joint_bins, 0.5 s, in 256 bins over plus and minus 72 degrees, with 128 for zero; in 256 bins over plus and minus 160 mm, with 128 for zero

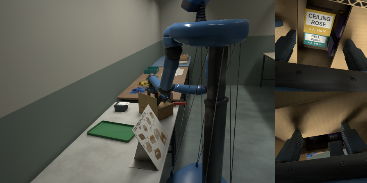R joints -42 -5 104 -24 -72 44, 451 3 140, 59 0 -81, -1 100 0, 76. L joints -22 23 78 0 -101 -67, 541 28 156, 1 0 -100, 100 1 1, 94. Torso joints 769. Base. Camera -904 1242 850, 77 -56 -30, -60 -80 -7

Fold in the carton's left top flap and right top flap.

130 120 150 142 103 120 98 128 126 123 128 134 128 254 128 128 128 128
